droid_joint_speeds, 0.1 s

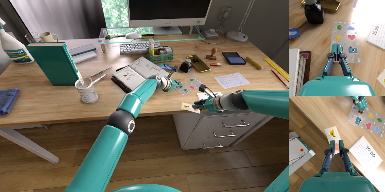R joints 19 22 111 32 23 73, 546 -285 40, 50 34 -80, 76 -62 21, 12. L joints -24 85 31 36 29 114, 725 -234 19, 46 -73 -52, -85 -53 0, 0. Torso joints 468. Camera 139 -3 603, 65 -2 -76, -4 -100 0

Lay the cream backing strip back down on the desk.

[-0.17, 0.05, -0.04, -0.59, -0.20, 1.35, 0.87, 0.00, 0.01, -0.02, -0.01, 0.01, 0.01, 0.99, 0.000]
